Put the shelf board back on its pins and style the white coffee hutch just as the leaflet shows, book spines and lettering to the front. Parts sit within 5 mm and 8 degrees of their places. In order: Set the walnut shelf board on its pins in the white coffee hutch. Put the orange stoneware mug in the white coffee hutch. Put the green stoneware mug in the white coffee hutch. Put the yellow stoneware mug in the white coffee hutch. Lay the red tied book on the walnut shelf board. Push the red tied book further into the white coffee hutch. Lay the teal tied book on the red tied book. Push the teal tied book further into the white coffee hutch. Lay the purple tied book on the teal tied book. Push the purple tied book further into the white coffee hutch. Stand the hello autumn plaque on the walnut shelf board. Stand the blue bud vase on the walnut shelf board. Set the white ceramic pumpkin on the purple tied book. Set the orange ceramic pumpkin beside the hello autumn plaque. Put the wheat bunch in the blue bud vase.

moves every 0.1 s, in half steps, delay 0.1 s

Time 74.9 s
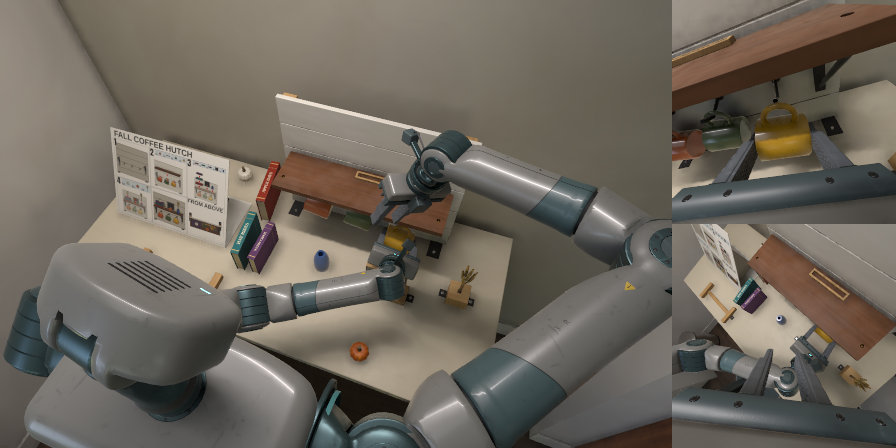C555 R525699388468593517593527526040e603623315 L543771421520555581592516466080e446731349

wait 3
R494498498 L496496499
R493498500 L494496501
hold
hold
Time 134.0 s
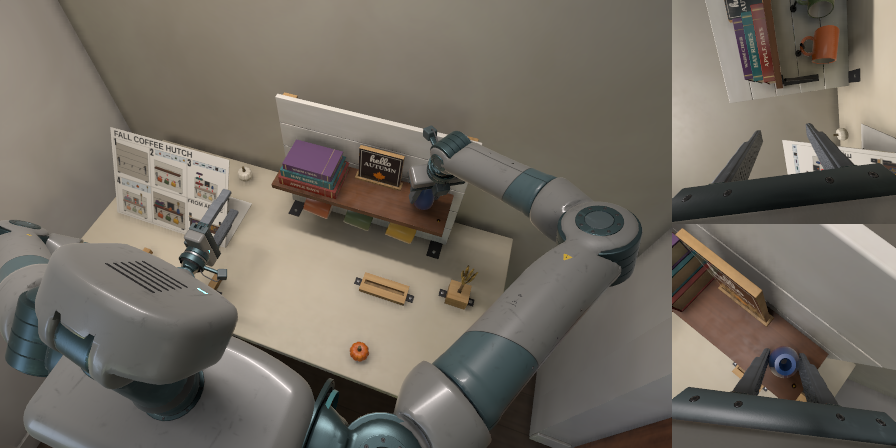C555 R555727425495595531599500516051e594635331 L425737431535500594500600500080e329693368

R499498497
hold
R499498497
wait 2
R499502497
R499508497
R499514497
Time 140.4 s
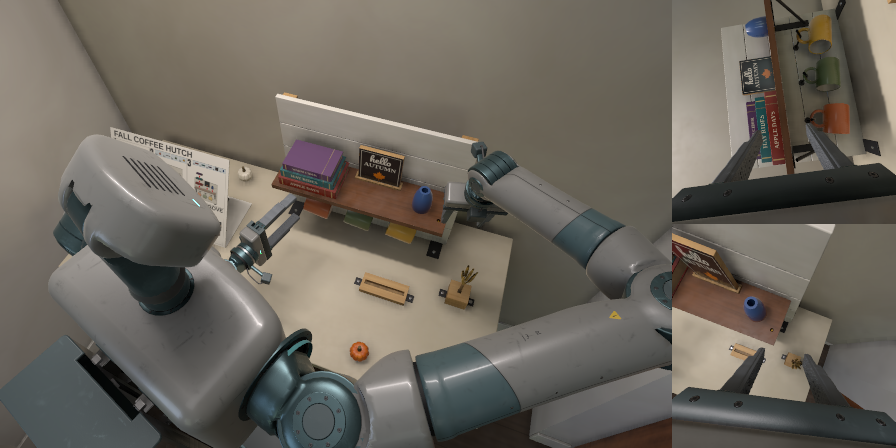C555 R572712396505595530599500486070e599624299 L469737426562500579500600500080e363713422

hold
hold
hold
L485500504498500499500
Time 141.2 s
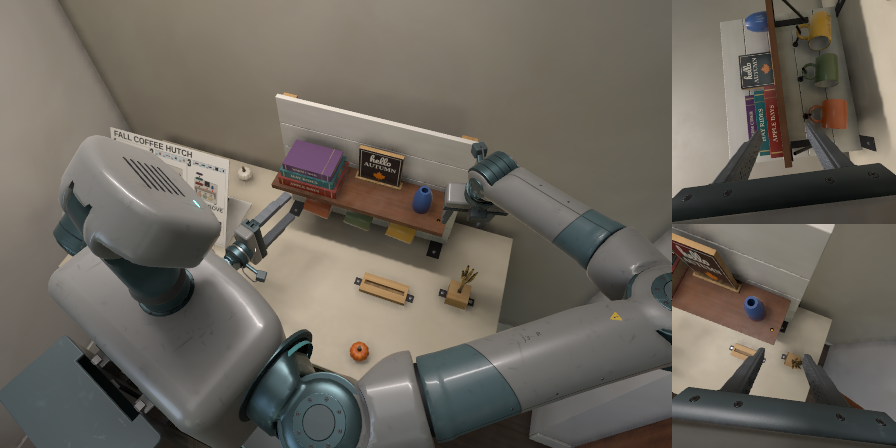C555 R572711395505595530599500486070e599624299 L464737428561502580502600497080e358710422

L394498573461486486500e415394517
L408494587454480483500e423388520
L425494594446478480500e439386518
L450492597443474477500
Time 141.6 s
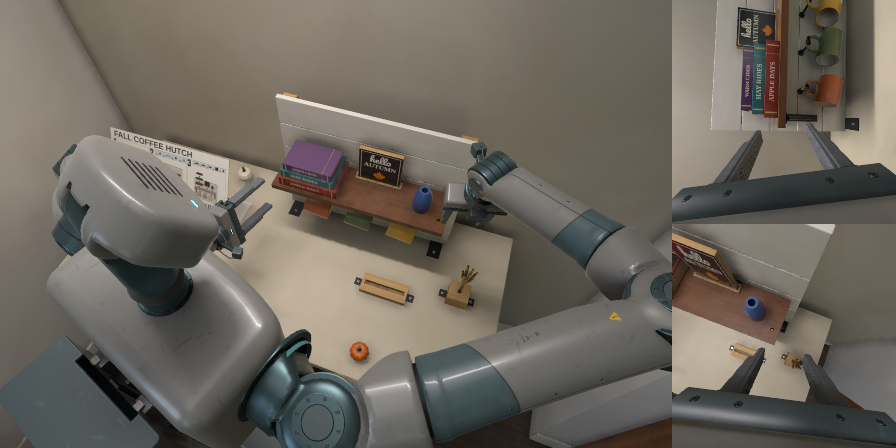C555 R572711395505595530599499486070e599624299 L446738441554516583511596474080e343692424

L467494597442472479500
L482498592440470481500
L492502589440470481500
L496508583442468482500
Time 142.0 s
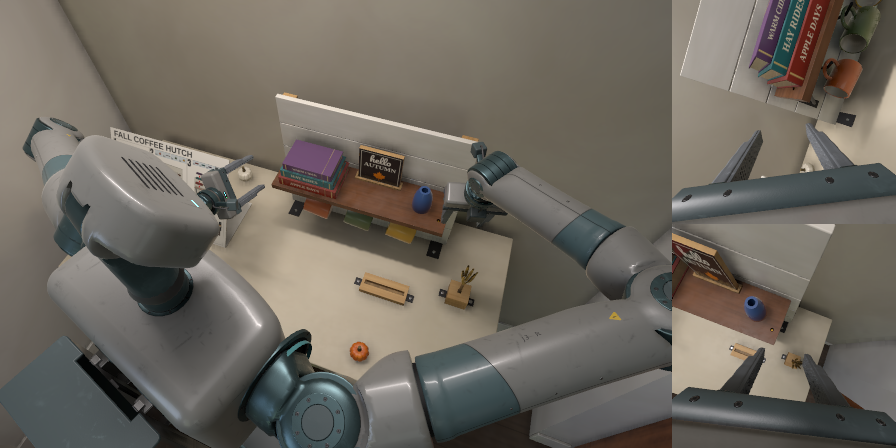C555 R572711395505595530599499486070e599624299 L439737460544540581530578445080e336674428

L497514578441466484500
L495522574441464486500
L492526572443462487500
L485534567444462490500
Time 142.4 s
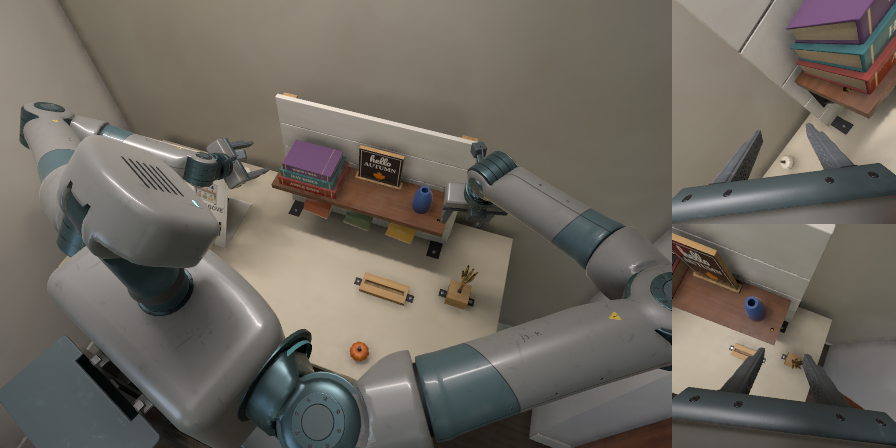C555 R572711395505595530599499486070e599624299 L439740476533564569551550430080e337666431

L479540566442460492500
L471550560442460496500
L463556557442458499500
L451564554444458503500
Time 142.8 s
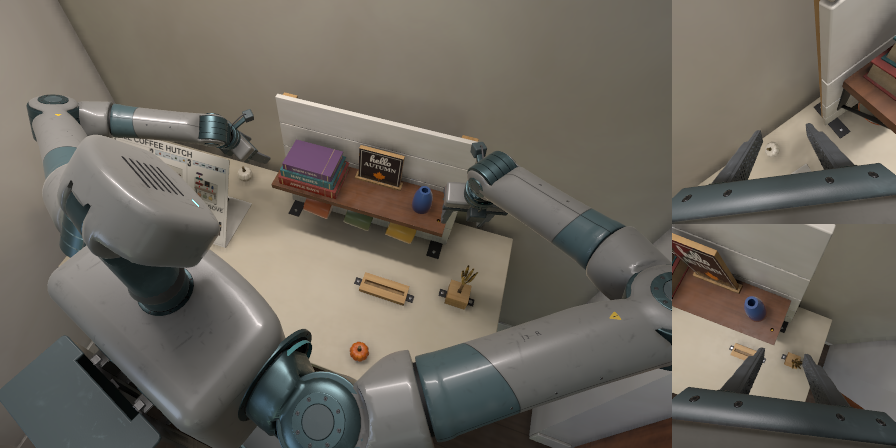C555 R572711395505595530599499486070e599624299 L435747489522584549570521432080e342665435

L441570550445458506500
L432578545448458508500e567524534
L427582539453462511500e573534531
L434580532462468513500e574540527
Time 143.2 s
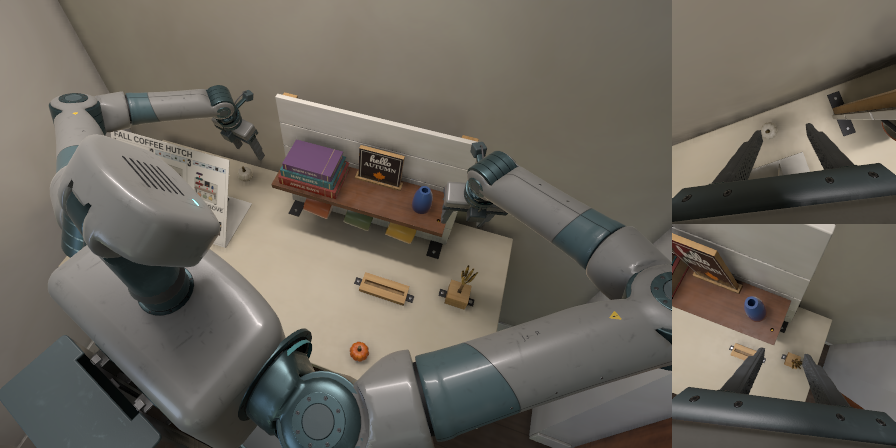C555 R572711395505595530599499486070e599624299 L425761499509597520586502449080e351669440

L448576520472476510500
L467560509484486509500
L482538502494494505500
L493518500
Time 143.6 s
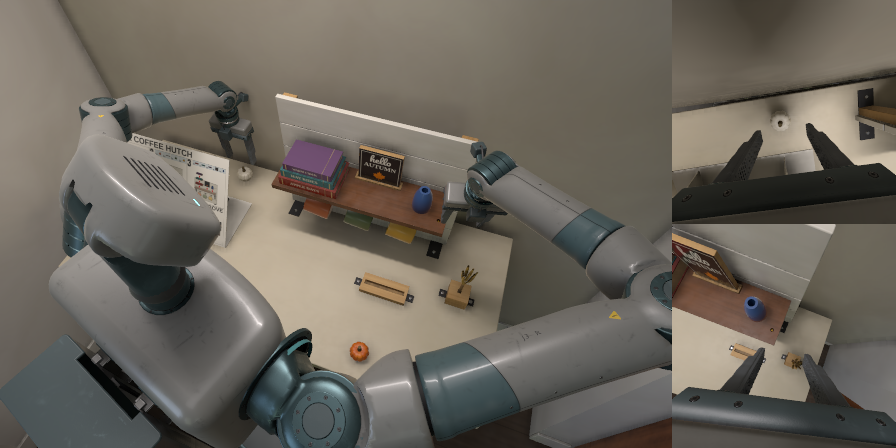C555 R572711395505595530599499486070e599624299 L415775504501600501593499464080e362676443

hold
hold
hold
hold
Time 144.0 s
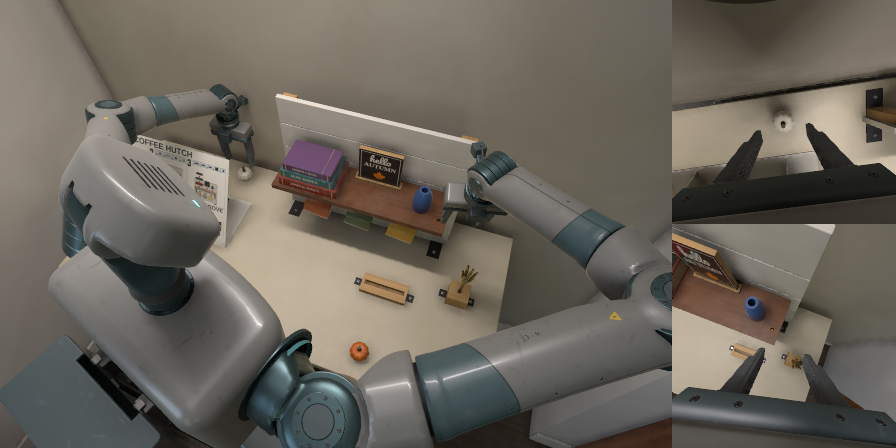C555 R572711395505595530599499486070e599624299 L414778505500600500594500465080e364677443

hold
L502496497
hold
hold
L501496498
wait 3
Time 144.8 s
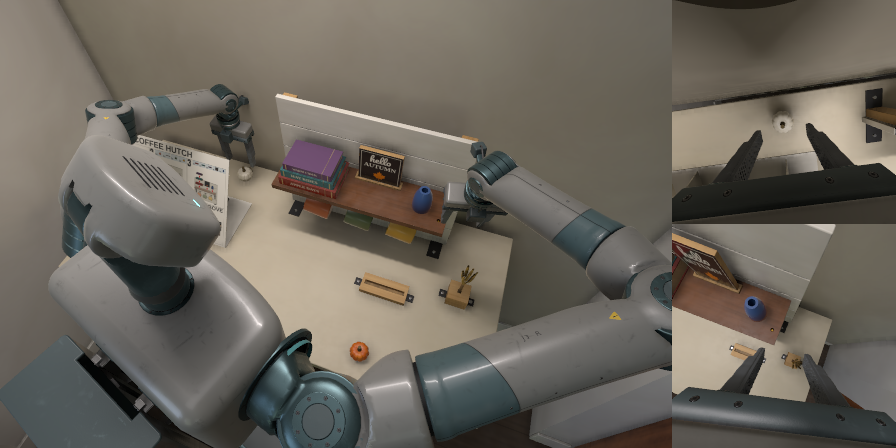C555 R572711395505595530599499486070e599624299 L415777505500600500594500465080e364677443

L499506497
L499516497
L498536499
L500552500
L498562499
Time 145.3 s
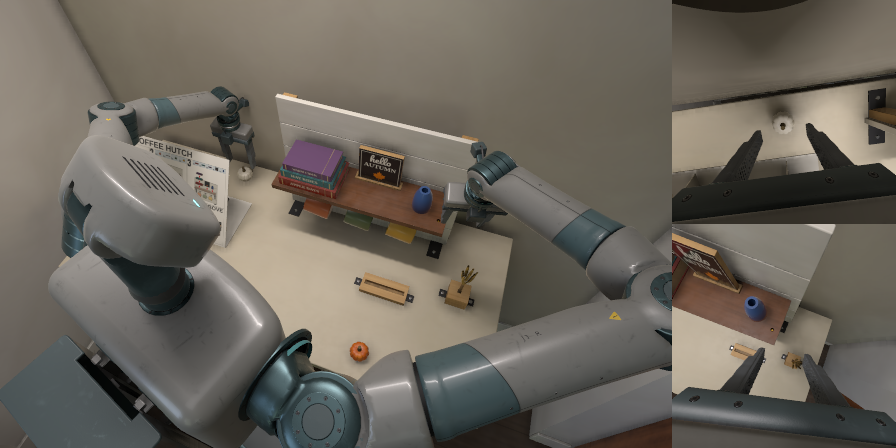C555 R572711395505595530599499486070e599624299 L415781505500600500594500465080e365679443

L499564497
L499556497500500500500
L499546497
L499530497
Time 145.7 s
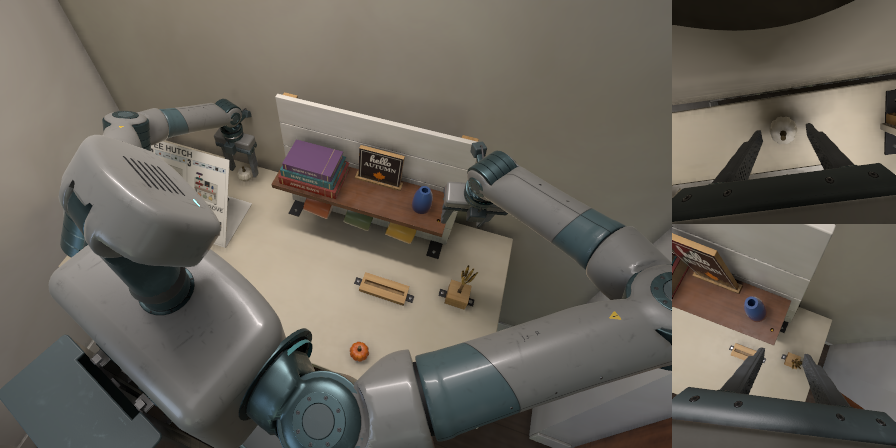C555 R572711395505595530599499486070e599624299 L415793505500600500594500465080e371686443

L499518497
L499508497
hold
hold
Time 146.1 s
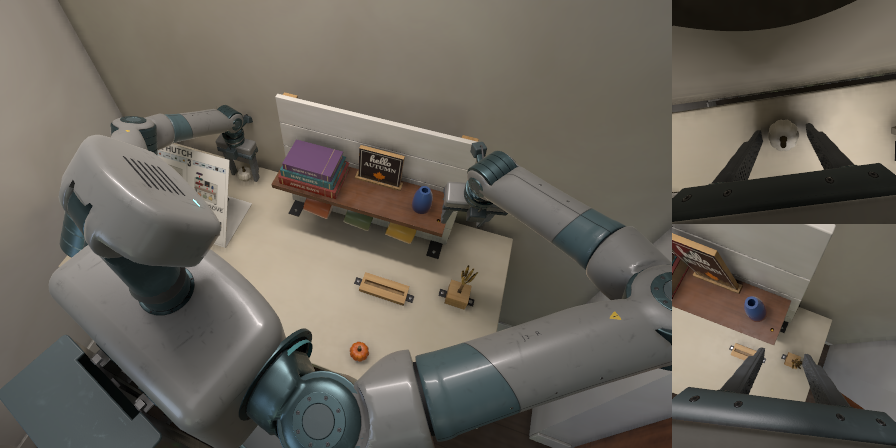C555 R572711395505595530599499486070e599624299 L414797505500600500594500465080e373689442

hold
L501496498500500500460
L499496497500500500460
L499496497500500500460
L499496497500500500490
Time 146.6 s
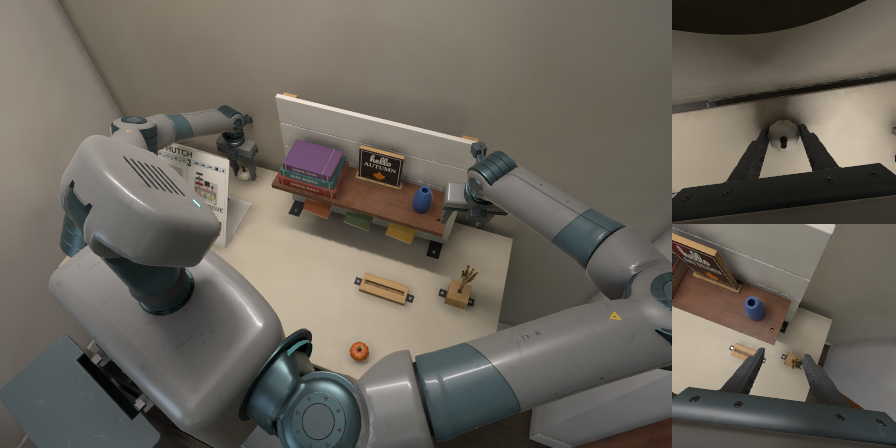C555 R572711395505595530599499486070e599624299 L414798505500600500594500465053e374689442

L499492497500500500490
L501484498500500500490
L502468497
L501448496501502498500e482468509
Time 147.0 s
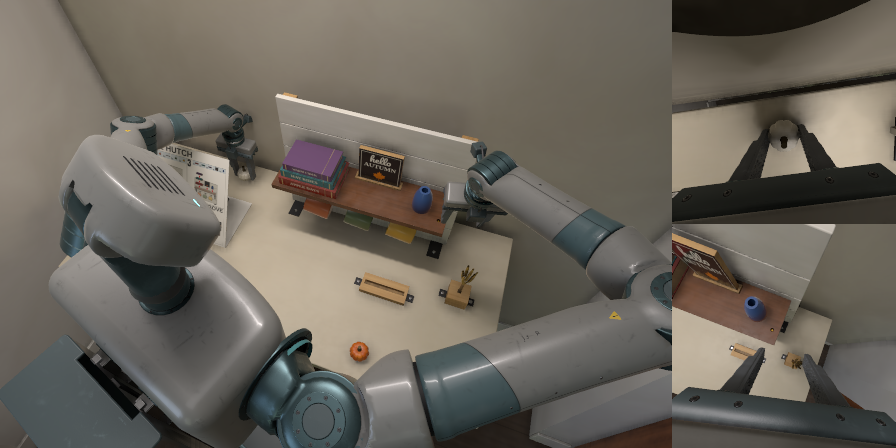C555 R572711395505595530599499486070e599624299 L415796505500600499593500465053e373688442

L503424492499508497500
L510402485497516493500
L519386476494524491500
L524374468494532488500
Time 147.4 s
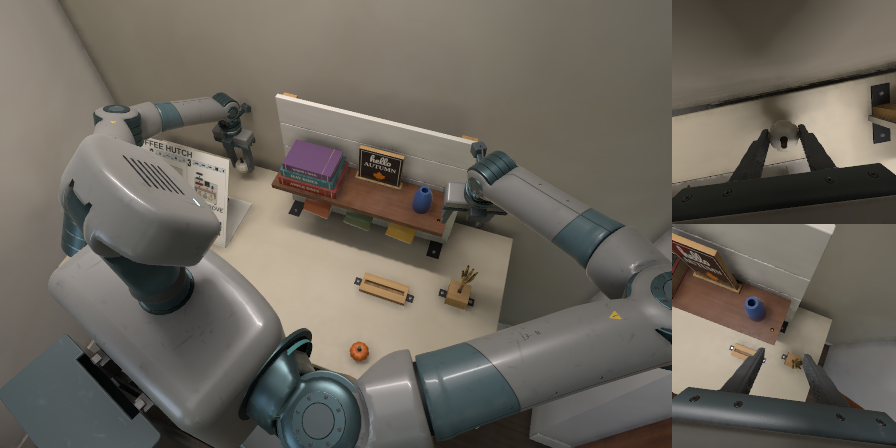C555 R572711395505595530599499486070e599624299 L416782504503600499591497459053e367681443

L533370459494536488500
L537370453495538489500
L544372447495536489500
L550376442495536489500
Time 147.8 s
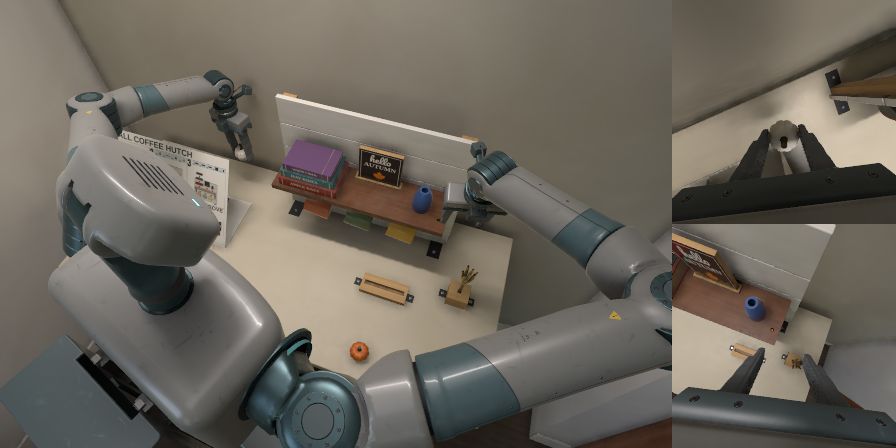C555 R572711395505595530599499486070e599624299 L421759497508600495579490440053e357671442

L555380438498534489500e488458504
L558386433498534492500
L562390431500532493500
L567394427500532493500
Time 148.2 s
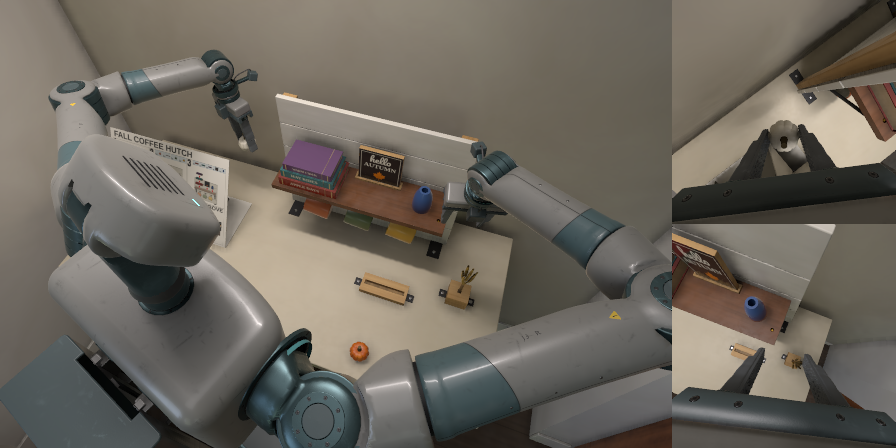C555 R572711395505595530599499486070e599624299 L431738486513599492564486424053e353663442

L573398426501530496500
L577402424502528497500
L581410422504528498500
L583414421504528498500
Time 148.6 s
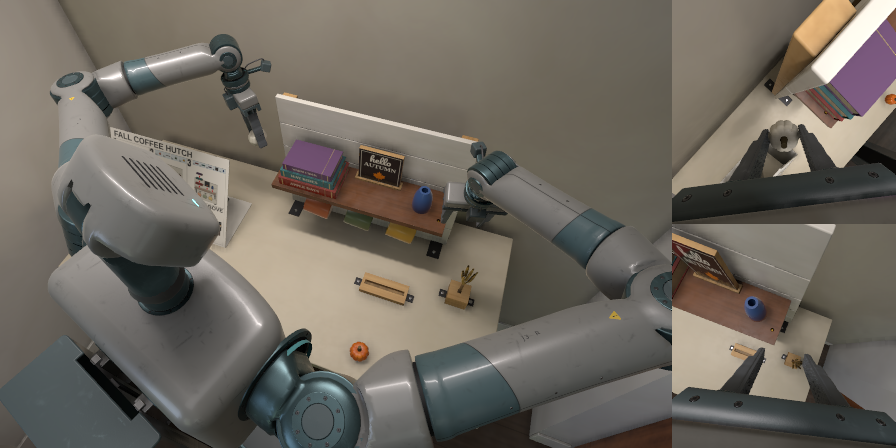C555 R572711395505595530599499486070e599624299 L444720472514599491548485413053e356659444

L588422422504528501500e578484535
L591428424507526505500e593482538
L596440425509526508500e614480540
L600452428509526511500
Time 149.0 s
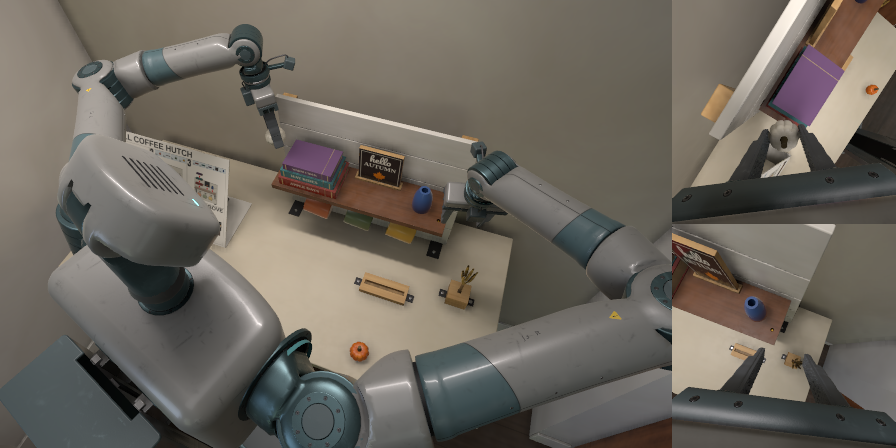C555 R572711395505595530599499486070e599623299 L460706459511599493532490406053e367656449

L600472440511524512500
L592492459510520514500
L571514481508514510500
L546528500505508506500
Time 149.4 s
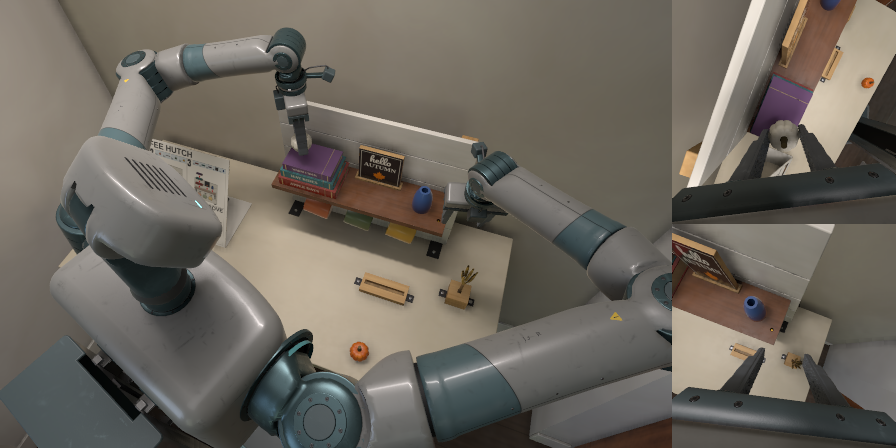C555 R572711395505595530599499486070e599624299 L478702449502600498519498402053e391653455

L523532513
L508526513
L500516510
hold
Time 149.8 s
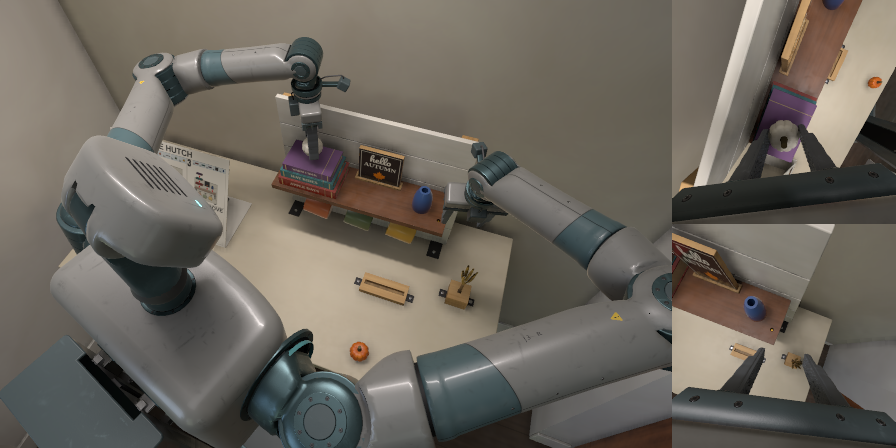C555 R572711395505595530599499486070e599624298 L482708451500600500516500401053e399656455

L500500500
hold
hold
hold
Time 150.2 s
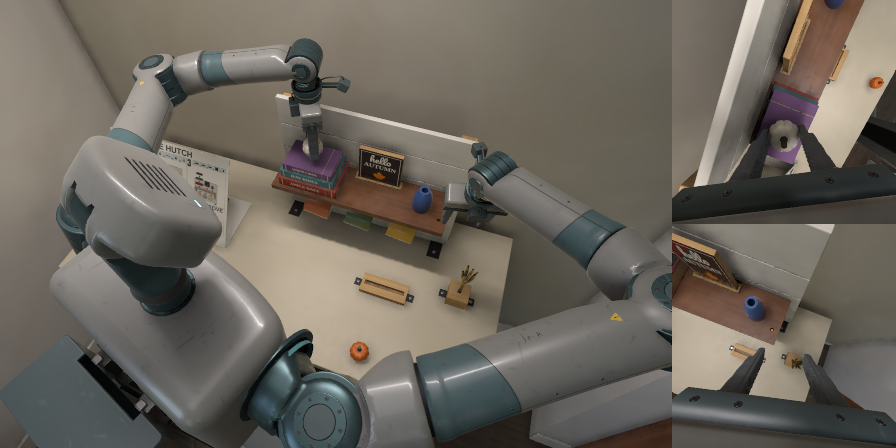C555 R572711395505595530599500486070e599624298 L483709451500600500516500401053e399656455

hold
hold
L497498498
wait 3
L498502496
L498506496
L495514497
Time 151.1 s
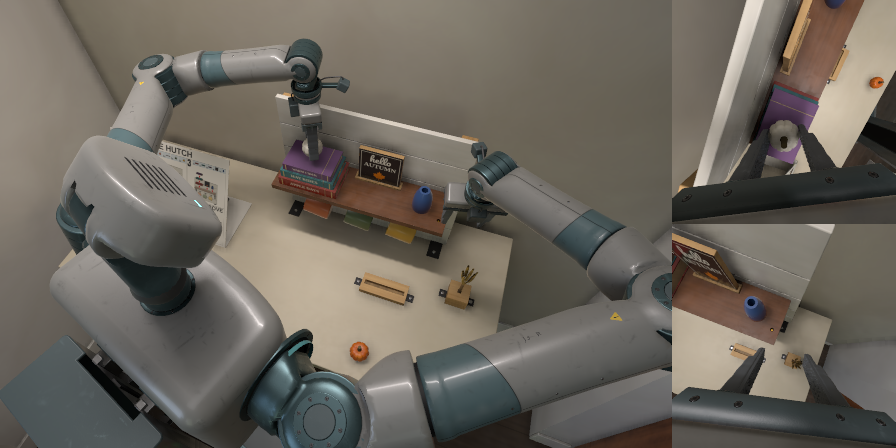C555 R572711395505595530599499486070e599624298 L482709451500600500516500401053e398656455

L495516497499500502500
L497518498
L499514497
L499510497
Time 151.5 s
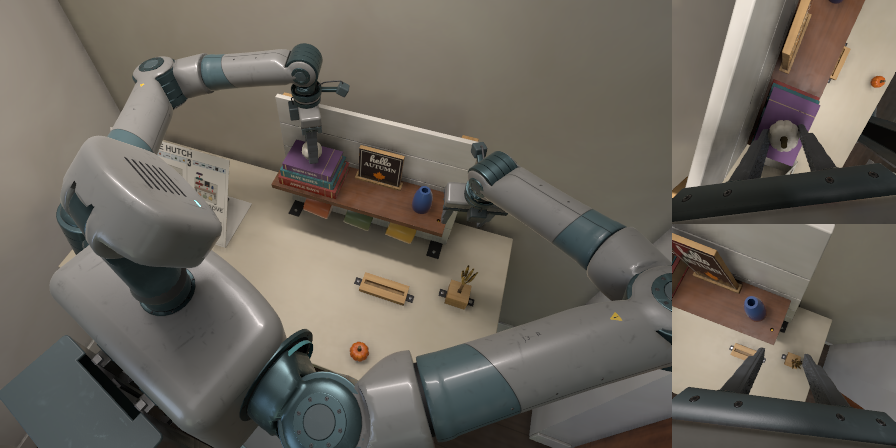C555 R572711395505595530599499486070e599624298 L482712451500600499516500401053e398658455

L499506497
hold
L497500498501500498519
hold
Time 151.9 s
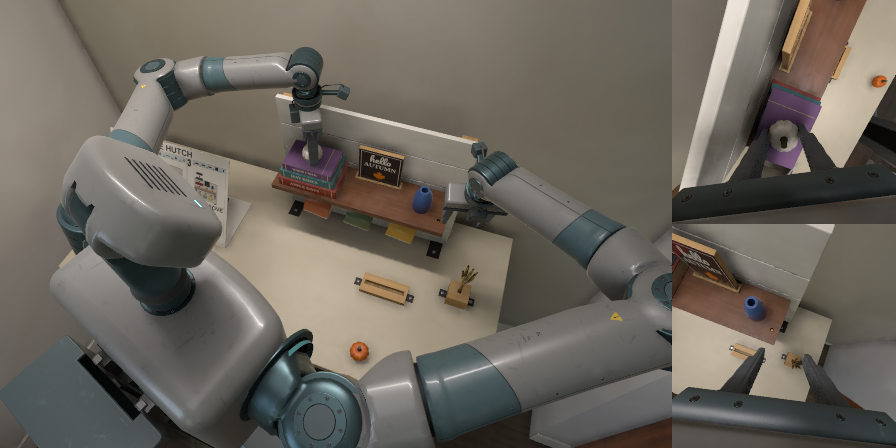C555 R572711395505595530599499486070e599624298 L482714451499600499516500401053e398659455

hold
hold
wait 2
L499488497
L499476497
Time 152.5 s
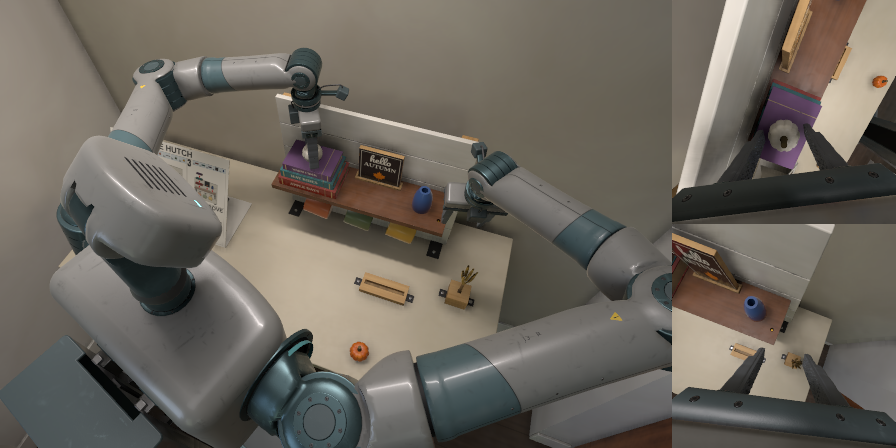C555 R572711395505595530599499486070e599624298 L482714451500600500516500401072e398659455

L499454497
L499436497e517462504
L504422491500502500500e511438505
Re498498506 L509418480500504500508e517432504
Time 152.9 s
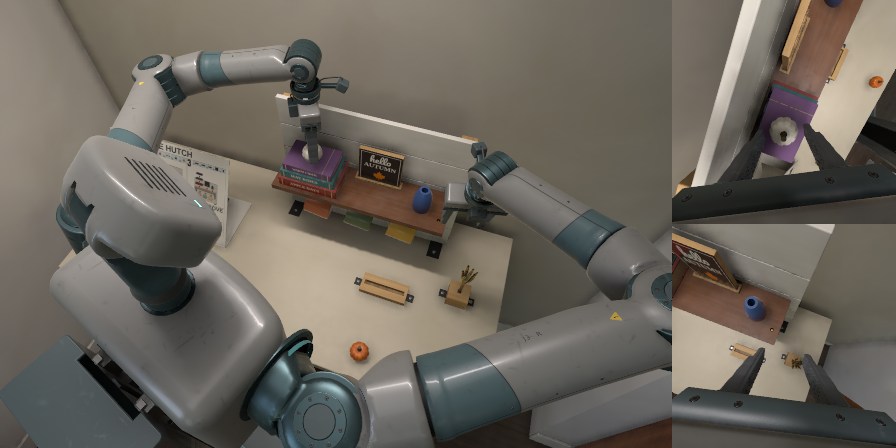C555 R572711395505595530599499486070e599624298 L482707451500600500516500401072e398655455

L522430454499506497500
L534452426500510493500
L543482399501514491500
L546512384500516490500
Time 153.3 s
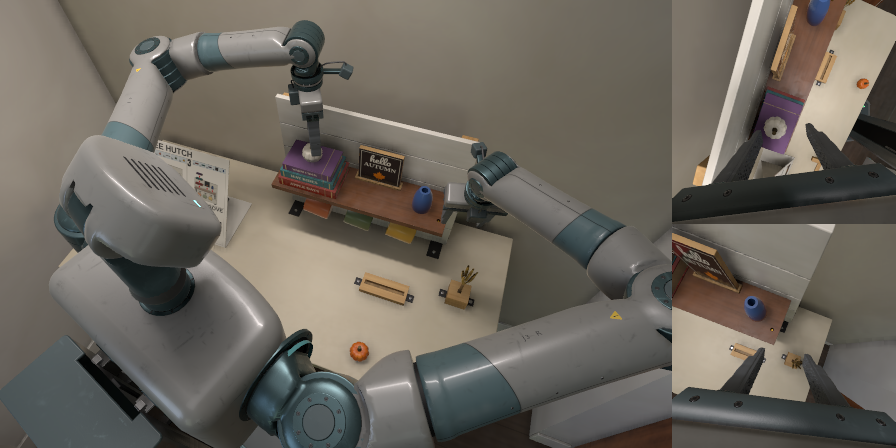C555 R572711395505595530599500486070e599623299 L486695444502600500513500401080e402646456

L544542377500516490500
L537562380498516489500
L531578385498516489500
L525588391497516491500
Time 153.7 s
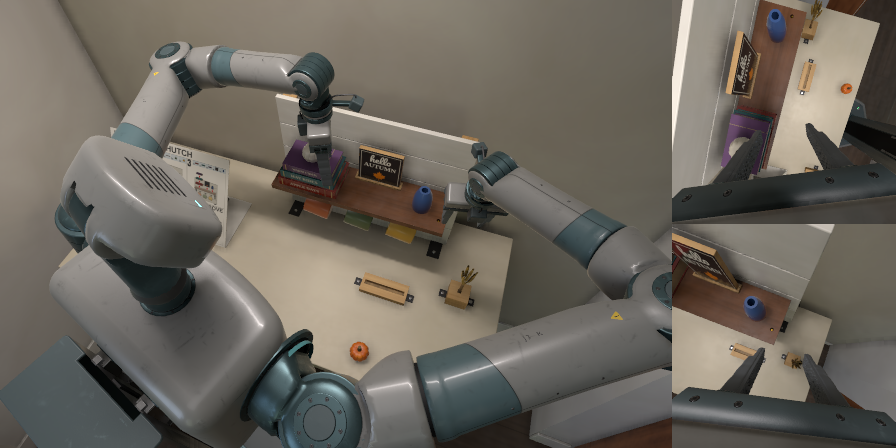C555 R572711395505595530599500486070e599623299 L494700422508600500503500400080e412650455

L521594393497516491500e543566486
L518596396497514491500
L517598398498514489500
L516602399500514490500
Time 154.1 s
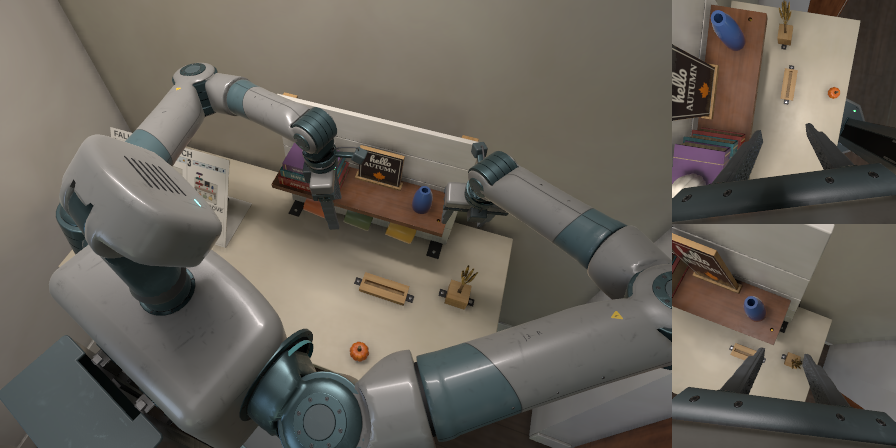C555 R572711395505595530599500486070e599623299 L498717403514599498493499400080e420662453

L515602401498516492500
L515602401498516492500
L513600400498514492500
L512600399498514489500
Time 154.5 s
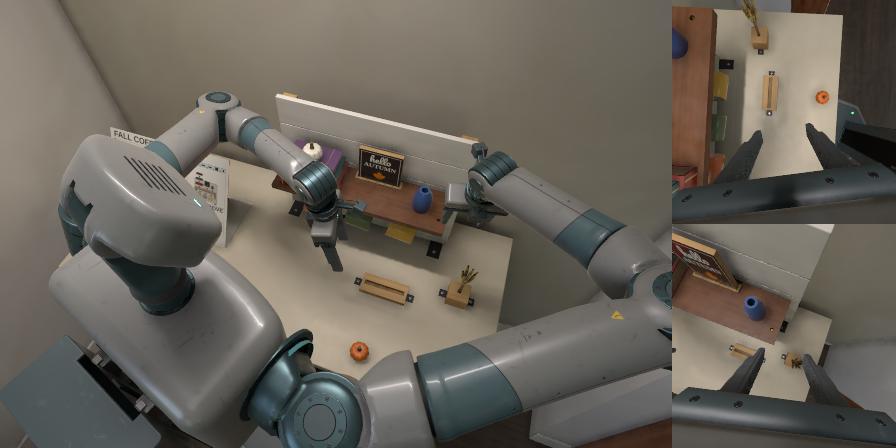C555 R572711395505595530599500486070e599623299 L501737384519598496483499401080e429678447

L512600399498514489500
L512598399500516490500
L514596398500516490500
L515594401498514492500e528578439
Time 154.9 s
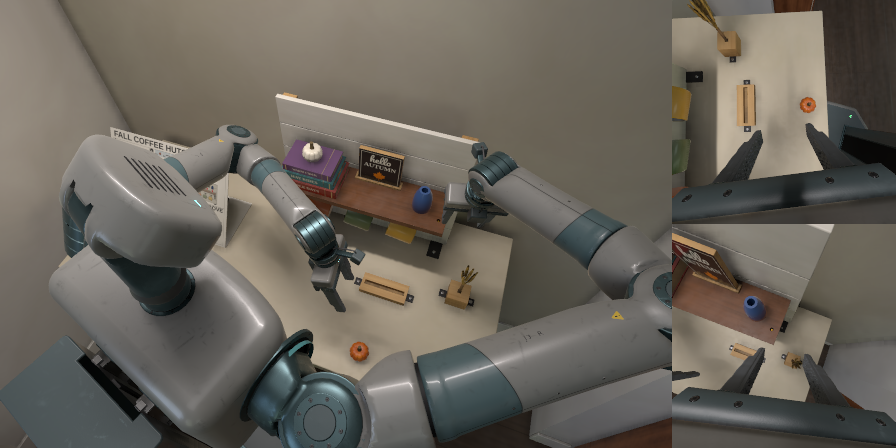C555 R572711395505595530599500486070e599623299 L504756366524597493474499403080e435696437

L514590413498512492500e521566444
L514580430498510492500
L512562455
L509542477
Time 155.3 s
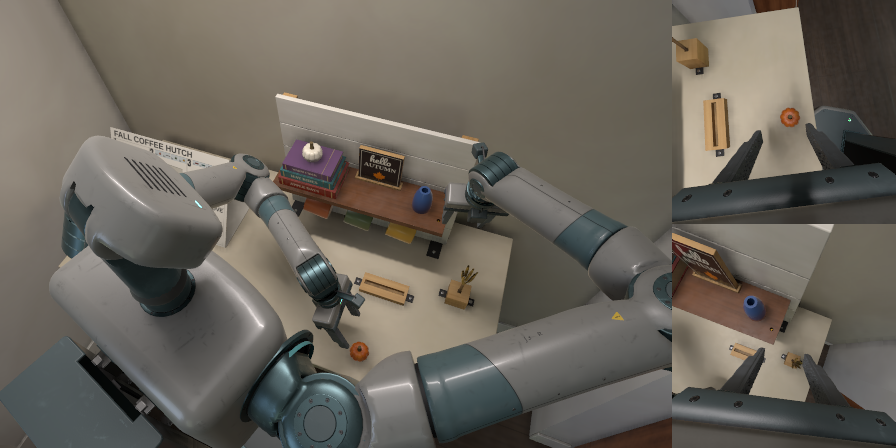C555 R572711395505595530599500486070e599623299 L507773349528595490466500406080e440709426

L503520492
hold
hold
hold
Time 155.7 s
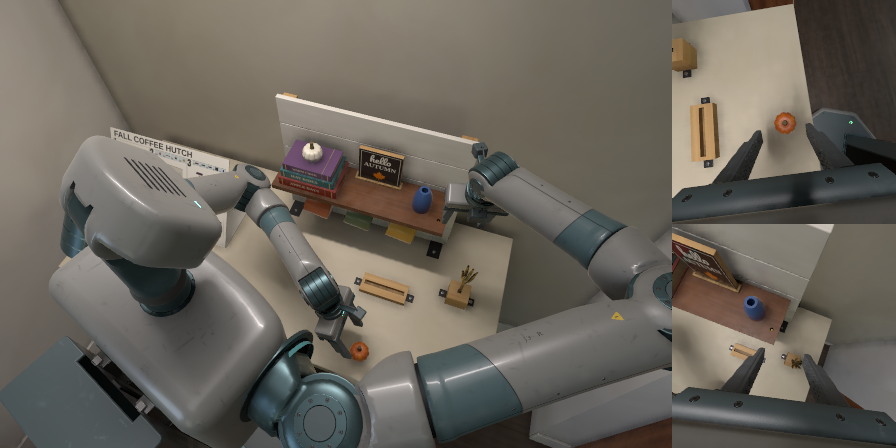C555 R572711395505595530599500486070e599623299 L508778346529595489465500406080e440713423

hold
hold
L497500501
hold
hold
L497498501
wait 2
L498506499500502500500
L502516497
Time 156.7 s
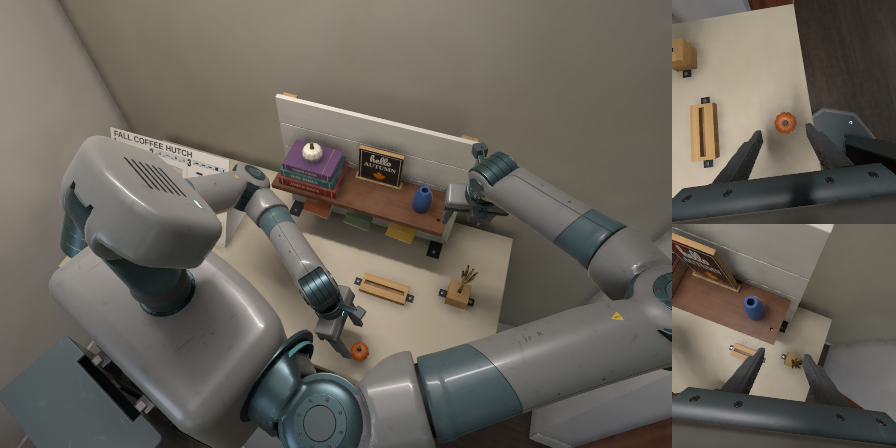C555 R572711395505595530599500486070e599623299 L508778347529595489465500406080e440713423

L507536493
L513550492
L516560491
L516560494
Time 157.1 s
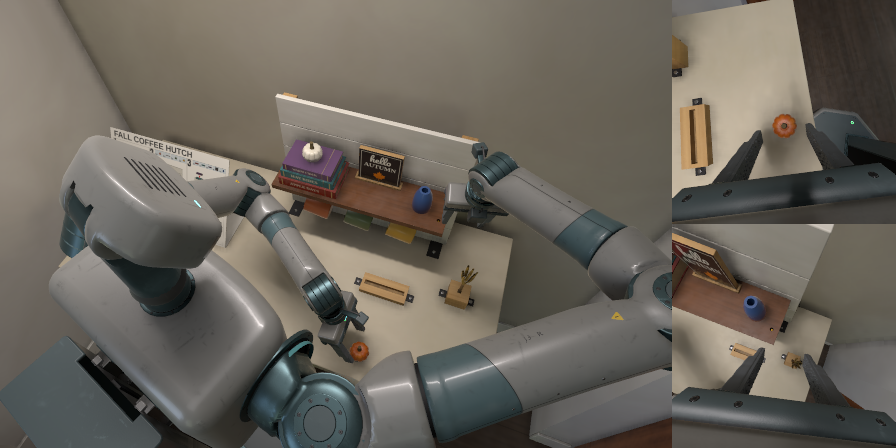C555 R572711395505595530599500486070e599623299 L510786346529595489464500407080e440715421

L513554495
L511542495e505512486
L508530496e507506490
L505518496
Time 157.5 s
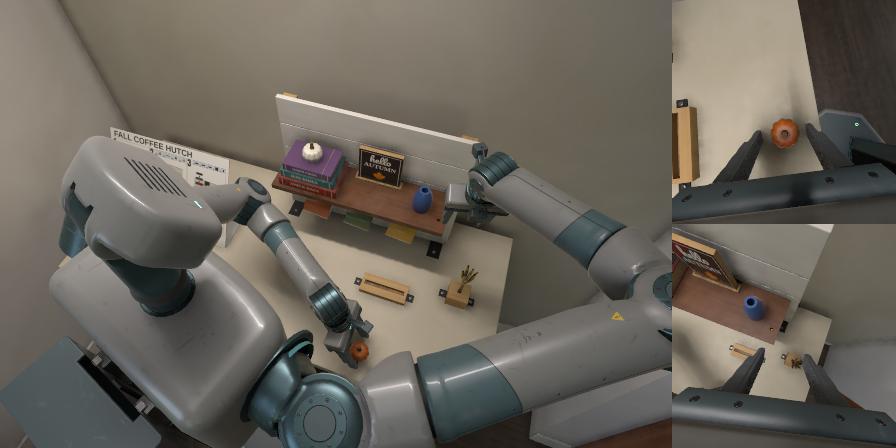C555 R572711395505595530599500486070e599623299 L513795345529595489464500407080e440719417

L501508498
hold
hold
L497498501500500500460
L497498501500500500460
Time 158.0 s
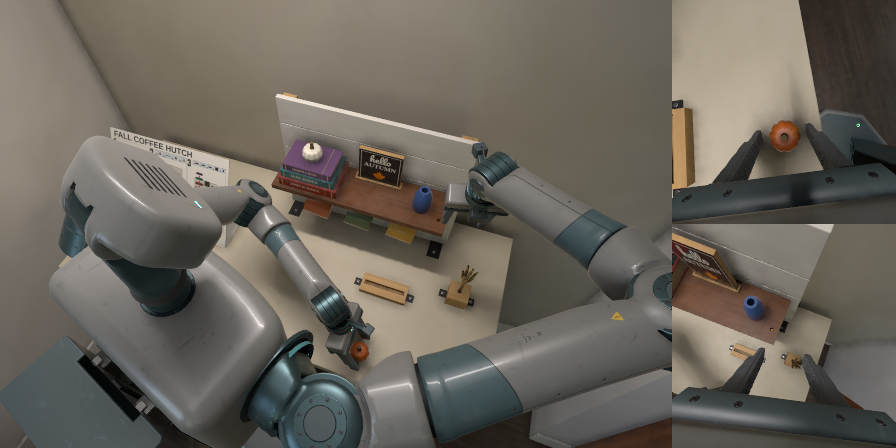C555 R572711395505595530599500486070e599623299 L513797344529595489464500407080e440719416

L498498499500500500460
L498498499500500500490
R497500498500500500470 L498496499500500500490
R500510493506498502500 L497490501500500500490
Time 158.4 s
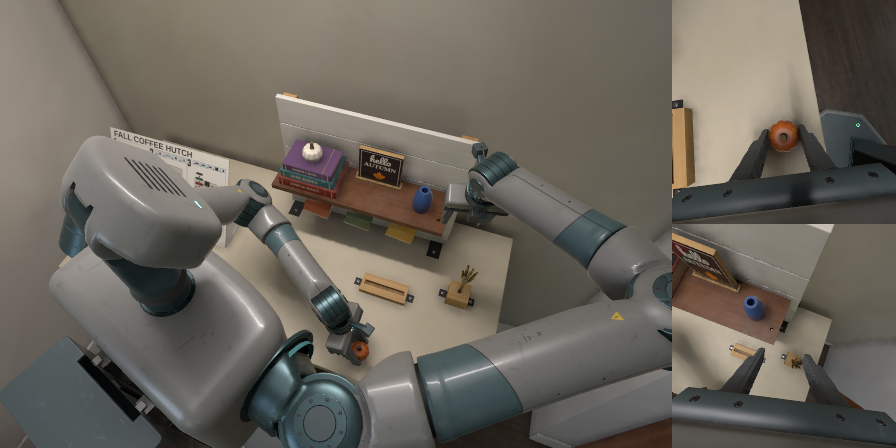C555 R572711395505595530599500486070e599623299 L513797344529595489464500407052e440719416

R506526485514496505500 L499480502
R516554470528494509500 L499462502
R525576457541490514500 L500444507500498500500
R533592445552488516500 L501424520500496500500
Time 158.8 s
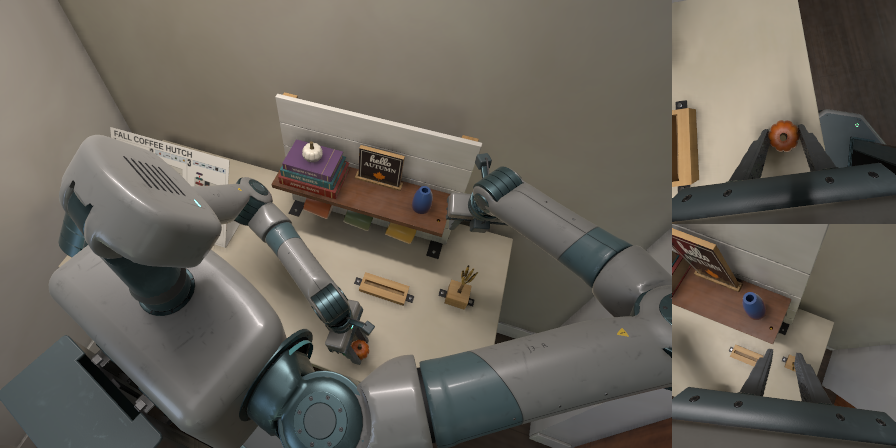C555 R574716393501593538599503488040e601629291 L513794345529595489464500407052e441718417

R539598437556486514500 L501410537500492500500
R540600435558488511500 L503400558500490500500e500442553
R540598435557488505500 L502398574500486500500e496434558
R533590442550490501500 L502408574500488500500
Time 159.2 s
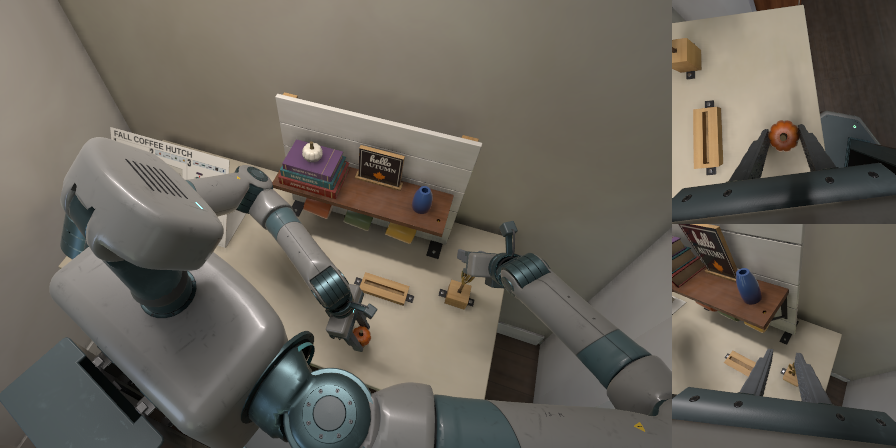C555 R581734382490575566599514499040e603649262 L514779350529595490469500405052e441711423

R526580452541492497500 L501422566502488501500
R520574460534494497500 L502430557502488501500
R521586463532494493500e479580481 L502424567502486501500
R518602466532492488500e479590502 L505412581500484500500
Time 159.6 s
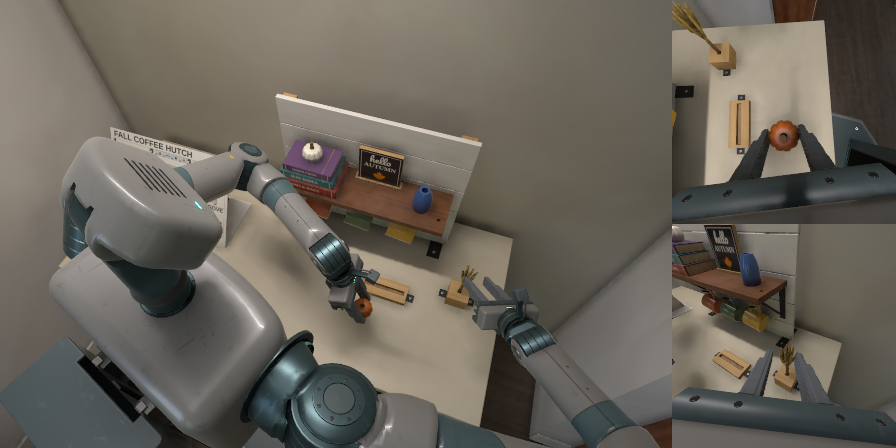C555 R586750373485554583599513509040e599664248 L515763363529595493476500403052e440701432

R511606484529494486500 L506406594500484500500
R502596501522494486500 L507406599500482500500
R495568518514498490500 L506408604500480500500
R494540523 L504412607500480500500
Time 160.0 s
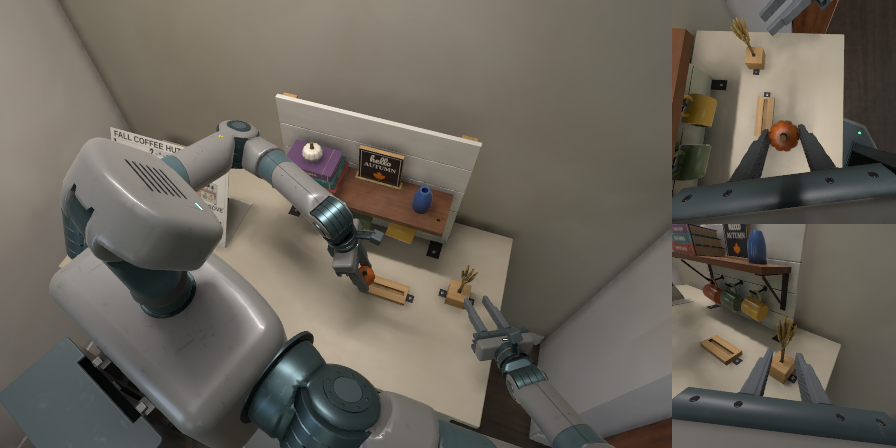C555 R589769370484540591599503516040e595680251 L517747379530595496486500401052e435689441

R493516517 L504418610500480500500e462430537
L505422613500478500500e463434533
R497500501 L507428617501478498500e465440527
L507438619501478498500
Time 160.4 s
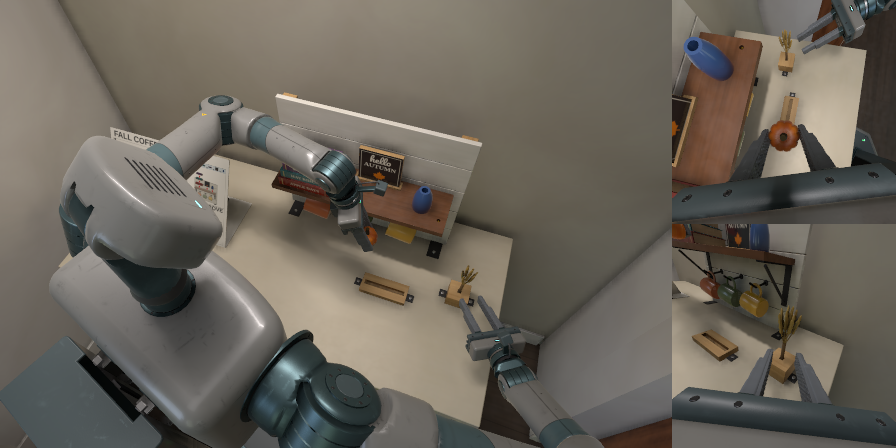C555 R588775373485537592599500516040e594686254 L518732400530595500500500400052e429676448

L508456612501480498500
L508476601501482498500
L507500578501488498500
L506520555501492498500
